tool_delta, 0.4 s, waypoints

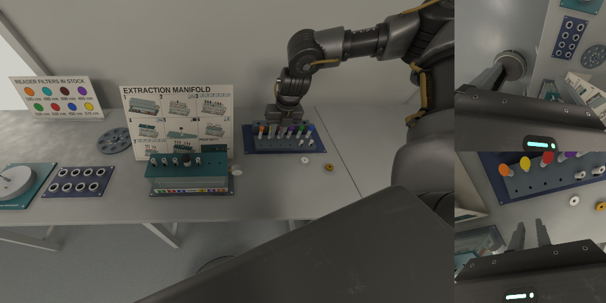R 183 468 448, 0 100 0, 100 0 2, 23. L -525 241 118, 1 100 0, 3 0 100, 110. Base. Head -21 52. Camera 622, 0 79 62, 100 0 0

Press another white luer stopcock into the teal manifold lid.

R547621532499500500500 L500500500 B500500500 E500500
